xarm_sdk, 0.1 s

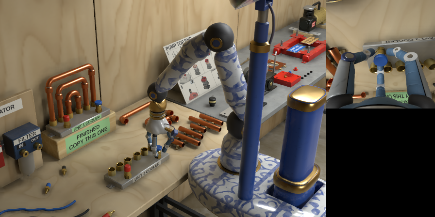R 347 129 57, 0 0 -100, 58 82 0, 32, tips 0 -24 146, 21 12 147, -21 12 147. Base. Camera -668 1294 1053, 57 -67 -47, -76 -65 0
arm.set_servo_cartesian([347.5, 129.2, 57.0, 179.9, 0.0, 144.9])
arm.set_gripper_position(194)
arm.move_thumb(0.0, -24.1, 146.3)
arm.move_index(21.1, 11.7, 146.5)
arm.move_middle(-21.1, 12.2, 146.8)
base.move(0.0, 0.0, 0.0)

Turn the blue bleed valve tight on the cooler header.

arm.set_servo_cartesian([347.1, 129.2, 57.2, 179.8, 0.1, 149.2])
arm.set_gripper_position(199)
arm.move_thumb(0.0, -24.8, 146.1)
arm.move_index(21.4, 12.0, 146.6)
arm.move_middle(-21.7, 12.3, 146.9)
base.move(-0.1, 0.0, 0.0)
